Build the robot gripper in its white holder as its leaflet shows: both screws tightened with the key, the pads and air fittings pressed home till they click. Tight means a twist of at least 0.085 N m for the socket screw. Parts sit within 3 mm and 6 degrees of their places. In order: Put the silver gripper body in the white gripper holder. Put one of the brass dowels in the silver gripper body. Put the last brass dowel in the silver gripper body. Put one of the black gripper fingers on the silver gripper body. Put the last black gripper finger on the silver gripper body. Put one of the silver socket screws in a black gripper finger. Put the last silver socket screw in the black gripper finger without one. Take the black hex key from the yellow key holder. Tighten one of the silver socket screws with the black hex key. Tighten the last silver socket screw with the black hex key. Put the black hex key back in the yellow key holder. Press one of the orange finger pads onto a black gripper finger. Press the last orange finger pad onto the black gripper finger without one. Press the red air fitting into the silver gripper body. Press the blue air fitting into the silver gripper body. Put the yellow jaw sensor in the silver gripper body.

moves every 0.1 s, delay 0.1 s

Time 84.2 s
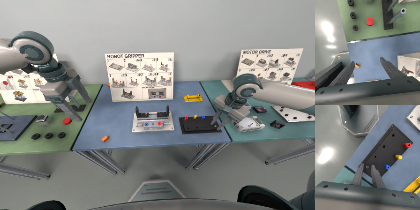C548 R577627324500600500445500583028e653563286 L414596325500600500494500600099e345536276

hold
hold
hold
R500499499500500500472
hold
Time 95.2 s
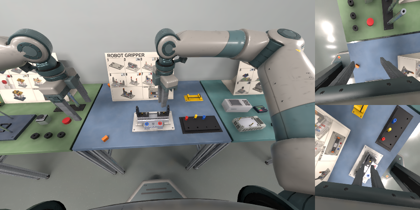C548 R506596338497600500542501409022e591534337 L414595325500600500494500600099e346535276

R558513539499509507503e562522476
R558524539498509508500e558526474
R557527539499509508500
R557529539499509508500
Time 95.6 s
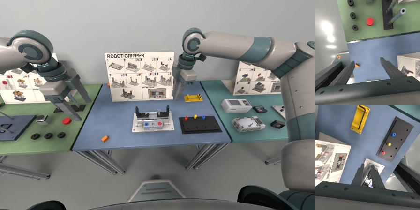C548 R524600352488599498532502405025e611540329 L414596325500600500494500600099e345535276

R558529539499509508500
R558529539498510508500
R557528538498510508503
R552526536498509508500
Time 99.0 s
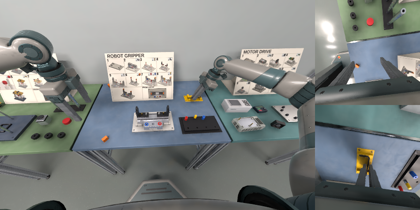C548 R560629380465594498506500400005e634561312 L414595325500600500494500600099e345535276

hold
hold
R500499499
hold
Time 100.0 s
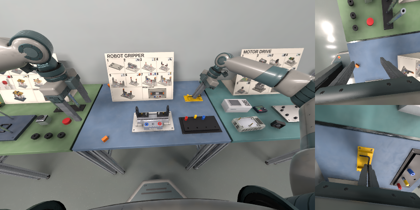C548 R559624379465594498508501400004e634560312 L414595325500600500494500600099e345535276

R471469473512471510500 L523491501500505500490
R467470470517461513500e509502490 L542485503501511500500
R465472468522454516500e510504489 L557480505501517500486
R465472468527449518500 L568477506500524500500
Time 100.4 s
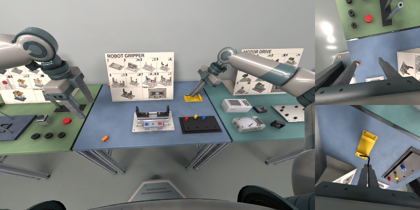C548 R551614371457590498537515408004e637559310 L420594326500600500499500600086e348533281

R464472467531448519500 L572476506500529500484
R463471467535448520500 L574474506500533500500e556477554
R463472467537450520500 L575474506500535499484e561478551
R463472467540452520500 L575474506500536499500e564479547
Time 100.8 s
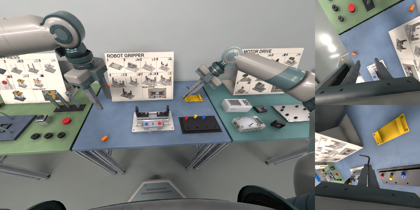C548 R538604360441581497573552455004e640561305 L443585328500600500530500595056e364525299

R463472467543454520500 L575474506500536499486e566483543
R464472468545456520500 L574475506500535499500e568485538
R466472469547459520500 L574475506500535499500e570487534
R468474471549461520500 L573475506501535499500e571489529
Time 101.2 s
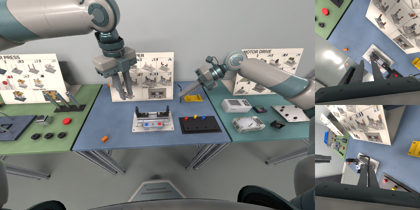C548 R526596350425567496563573526004e642567302 L469577331500600499566501575026e386518315

R471475474551464520500 L573475506501535499500e572491525
R474478477551468520500 L568476505501535499500e569493520
R477480480549472519500 L562478504500533499500e563495515
R481484483544478517500 L551482503500530499500
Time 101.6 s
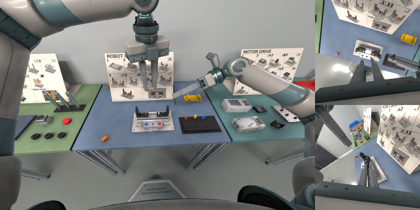C548 R516587341414550494523549584004e642575299 L494569334500600500591500542026e410514324

R484487486537483514500 L541486503501525499500
R488490490527489510500 L528490502501518499500
R491493493518493506500 L519493501501512499500
R495495495509496503500 L509496500
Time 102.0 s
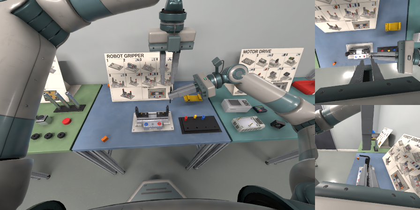C548 R510583336407537494497508600004e641584297 L509563335500600499599500511026e426513327

R497498497
hold
hold
hold
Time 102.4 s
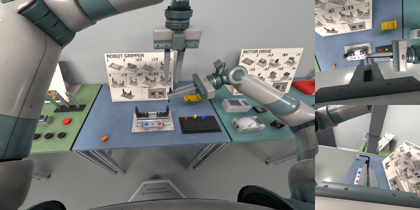C548 R510582335406534494493500600004e641585297 L512563335500600500600500506026e429513327

hold
L498499498
hold
hold
L498499499
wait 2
L499507499
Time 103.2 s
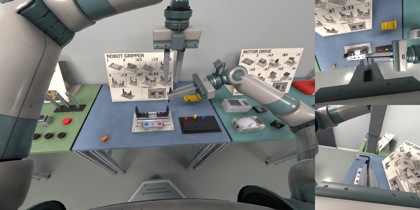C548 R510582335406535494493500600004e641585297 L512563335501600500600499506026e429513327

L499515499
L499522499
L498524499
L499522499
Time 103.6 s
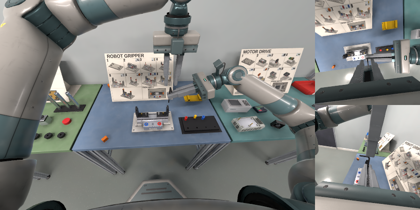C548 R510582335406535494493500600004e641585297 L512567336500600500600500506026e428516328

L499518499500500500500e500509503
L499512498
L499507498
hold
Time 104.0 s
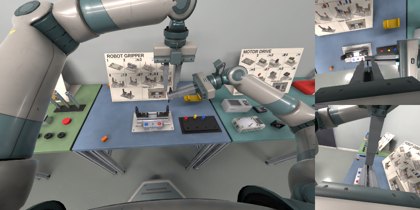C548 R510582335406535494493500600004e641585297 L512574336500600500600500506026e428519329

L499501499
hold
L499499499500500500474
hold
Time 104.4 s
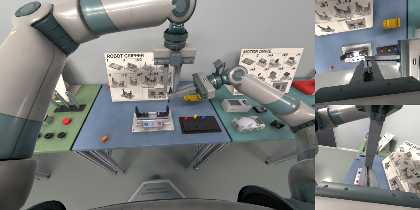C548 R510582335406535494493500600004e641585297 L512575335500600500600500506026e427520329

hold
hold
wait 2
R499499499501500500523
hold
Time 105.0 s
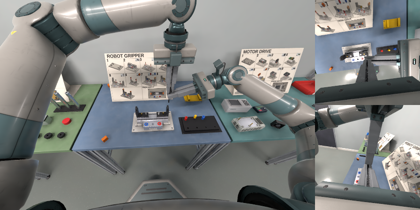C548 R510582335406534494493500600004e641585297 L512574335500600500600500506004e427520329

hold
hold
R506496499
R519491500
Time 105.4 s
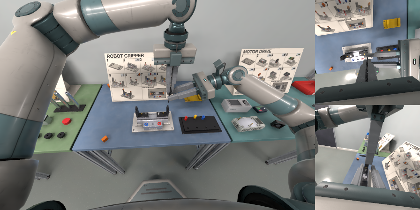C548 R510582335406534494493500600027e641585297 L511574335500600500600500506004e428520329

R532487500
R539485501
R533487500
R520491500
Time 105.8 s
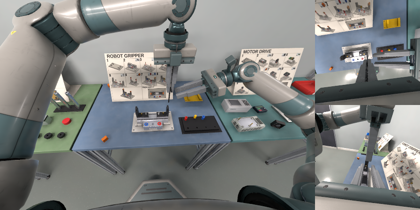C548 R520578336406534494494500600027e645583291 L512574335500600500600500506004e427520329

hold
hold
hold
hold
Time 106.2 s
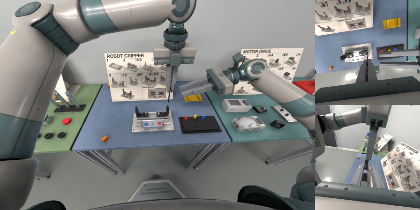C548 R524576336406534494494500600027e648581288 L511574336500600500600500506004e427520329

L498500498500497500504
L496501498500493500500
L493502499500486500500
L491502499500479500500
L490502498500469500500
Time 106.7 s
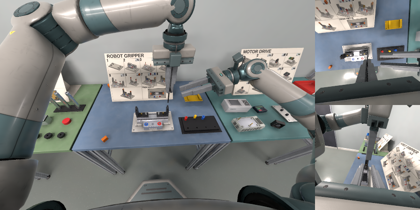C548 R524576336406534494493500600027e648581288 L511575335500600499599500513004e426519329

L489503498500461500500e490491496
L487504498500452500500e488488494
L485505498500445500500e486486493
L484505498500440500500e485486492
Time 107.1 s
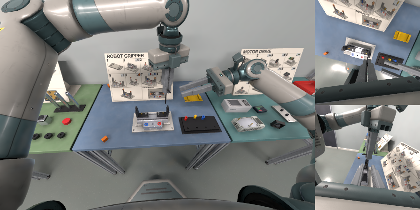C548 R524577336406534494493500600027e648581288 L507577335500600500585500552004e423517328

L482505498500437500500e484486491
L481506498500436500500e484486491
L480507497499435500500e483486490
L479508497499435500500e484485489
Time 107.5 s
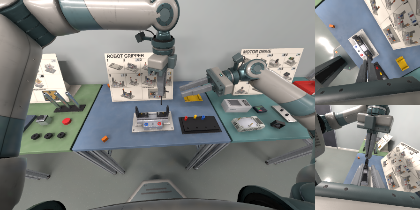C548 R524577336406534494493500600027e648581288 L502579335500600500529500596004e417512324

L479508497499435500500e485485489
L480507498500436500500e486484488
L481507498500436501500e488484489
L482508498500435500500e490484488
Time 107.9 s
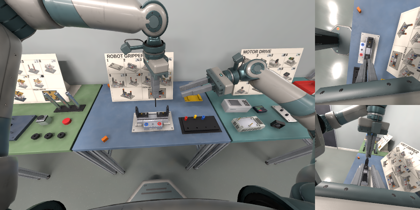C548 R524577336406534494493500600027e648581288 L495582334500600500455500589004e411506320

L483508498500435500500e492484488
L484508498500435500500e494483488
L485507498500436500500e496483488
L487507498500436500500e498482488
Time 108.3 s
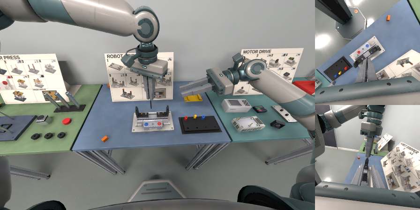C548 R524577336406534494493500600027e648581288 L490585334500600500406500534004e408500316

L488507498500436500500e501482488
L489506499500439500500e503482488
L490506498500445500500e504484489
L492507498500453500500e504487492
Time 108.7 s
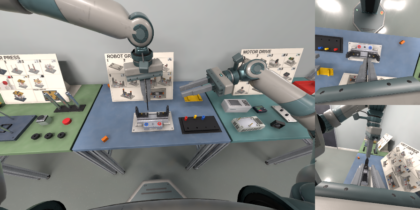C548 R524577336406534494493500600027e648581288 L486588334500600500408500461004e408493311

L493507498500461500500e505490494
L494507499500470500500e505493496
L496506499500478500500
L497506499500487500500
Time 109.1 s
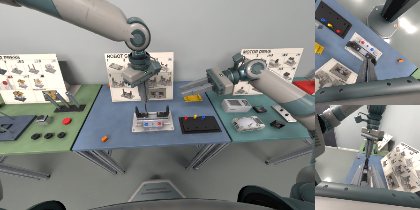C548 R524577336406534494493500600027e648581288 L484590334500600500438500422004e409489309

L498507499500493500500
hold
hold
hold
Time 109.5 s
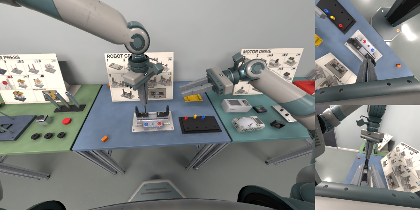C548 R524576336406534494493500600027e648581288 L483592334500600499448499415004e410488309

hold
L499501499
L499503499
L499505499
L499505499
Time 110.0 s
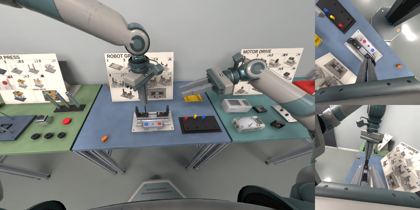C548 R524576336406534494493500600027e648581288 L483593334500600500448499415004e410489309

L499504499
L499503499
L498502499
hold
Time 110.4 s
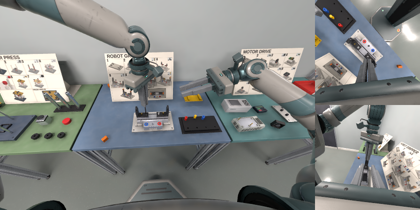C548 R524576336406534494493500600027e648581288 L483595334500600500448500415004e410489309

L498500499
hold
hold
L499500499500514500500
L499500499500528500500
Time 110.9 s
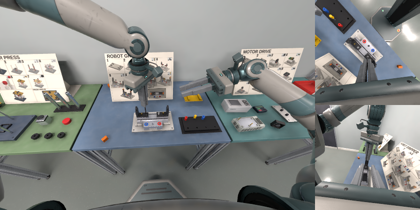C548 R524576336406534494493500600027e648581288 L483595334500600499448500415004e410490310

L499500499500546500500e491518511
L500500499500557500500
L500500499500565499500
L500500499500567499500e489526513
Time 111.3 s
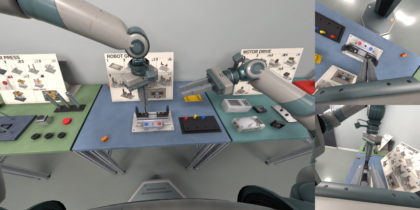C548 R524577336406534494493500600027e648581288 L483595334500600500416500445004e408495312

L500500498500568499500
L500500498500568500500
L500500498500568500500e493525511
L500500498499568500500
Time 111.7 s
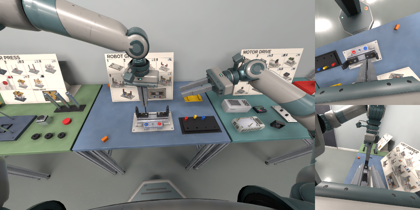C548 R524577336406534494493500600027e648581288 L483596334500600500402500521004e404503316

L500500498499568500500e495523509
L500500498500568500500
L500500498500568499500e496521508
L500500498500568499500
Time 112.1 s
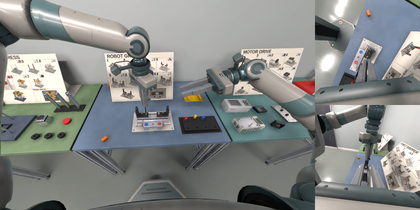C548 R524577336406534494493500600027e648581288 L483595334499600500447500585004e402510319

L500500498499568499500
L499500498500568500500e496521507
L499500498500568500500
L499500497500568500500e497518505
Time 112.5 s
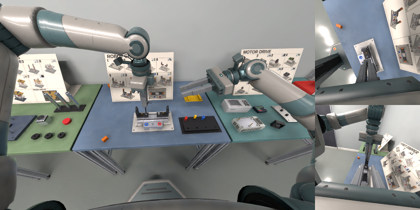C548 R524577336406534494493500600027e648581288 L483595334499600500523500597004e401517321

L499500498499568500500
L499500498499568499500e497519505
L499500498499568499500
L498500498500568499500e498517504
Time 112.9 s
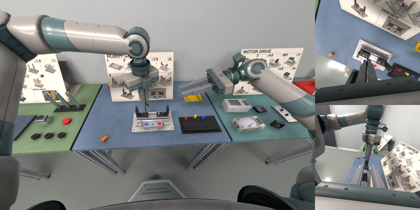C548 R524576336406534494493500600027e648581288 L483595333499600500586500551004e400522323

L498500498500568500500
L498500498500568500500
L498500499500568500500e500517504
L498500499499566500500
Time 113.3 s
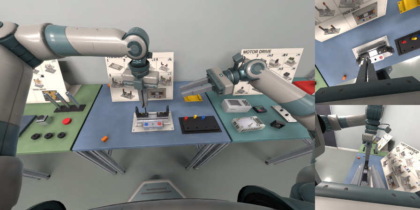C548 R524577336406534494493500600027e648581288 L483595333500600501597500474004e399528324

L499500499499559500500
L499500499500548500500e500509502
L499499499500531500500
hold
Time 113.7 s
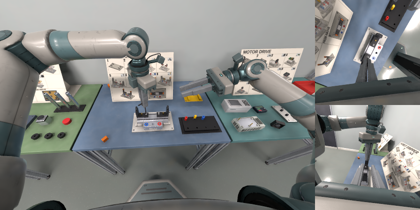C548 R524577336406534494493500600027e648581288 L483596333500600500556500417004e399533325

hold
hold
hold
L499496498500494499500
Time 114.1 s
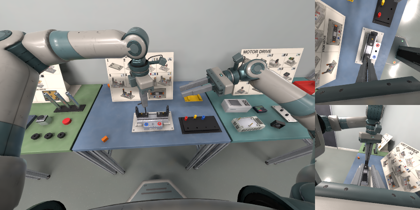C548 R524577336406534494493500600027e648581288 L483595333500600500545500411004e399533325

L499492498500487500500
L499491498500476500500
L499494498500466500500
L499497499500454500500
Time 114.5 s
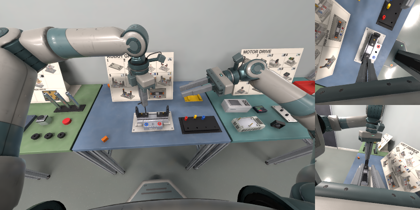C548 R524577336406534494493500600027e648581288 L483594333500600500560500420004e398531325

L499499499500443500500e500488497
L500499499500436500500
L500499499500433500500
L500499499501433500500e502484496
